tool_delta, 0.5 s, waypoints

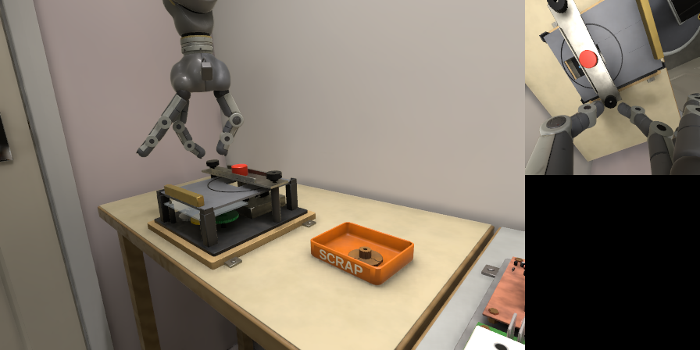R -116 93 622, 0 100 0, -97 0 -25, 22, tips 0 -27 176, 30 122 160, 0 19 178, -30 121 161. Camera 1028, -2 25 97, 100 7 0

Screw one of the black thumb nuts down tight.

R500500511500500500487t500505498i500501499m500495498r500501499
